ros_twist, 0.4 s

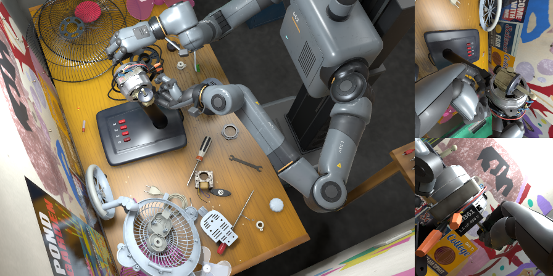R 675 -88 390, 64 -10 -77, 76 22 61, 0, tips 15 43 121, 24 50 124, 6 49 121, -14 43 56. L 595 8 384, 58 -80 17, -30 -1 95, 4, tips 17 -32 107, 25 -62 109, 6 -44 74, -13 -40 67. Base. Camera 675 587 1384, -16 -35 -93, -94 33 4

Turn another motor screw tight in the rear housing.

right_twist: {linear: {x: 0.000, y: 0.000, z: 0.000}, angular: {x: 0.00, y: 0.00, z: 0.00}}
right_gripper: {position: 0.000}
right_thumb: {thumb_x: 0.000, thumb_y: 0.000, thumb_z: 0.000}
right_index: {index_x: 0.000, index_y: 0.000, index_z: 0.000}
right_middle: {middle_x: 0.000, middle_y: 0.000, middle_z: 0.000}
right_ring: {ring_x: 0.000, ring_y: 0.000, ring_z: 0.000}
left_twist: {linear: {x: 0.001, y: -0.006, z: 0.026}, angular: {x: 0.00, y: 0.00, z: 0.00}}
left_gripper: {position: 0.004}
left_thumb: {thumb_x: 0.000, thumb_y: 0.000, thumb_z: 0.000}
left_index: {index_x: 0.000, index_y: 0.000, index_z: 0.000}
left_middle: {middle_x: 0.000, middle_y: 0.000, middle_z: 0.000}
left_ring: {ring_x: 0.000, ring_y: 0.000, ring_z: 0.000}
cmd_vel: {linear: {x: 0.000, y: 0.000}, angular: {z: 0.000}}
